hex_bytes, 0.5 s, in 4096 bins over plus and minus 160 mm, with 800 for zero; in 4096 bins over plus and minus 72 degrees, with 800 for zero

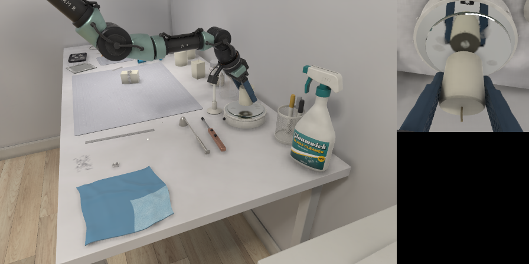R 157 421 903, 44 87 23, -46 0 89, 49. Camera 508, -2 53 85, 100 3 0

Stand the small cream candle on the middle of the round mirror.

8478278B880080080081C
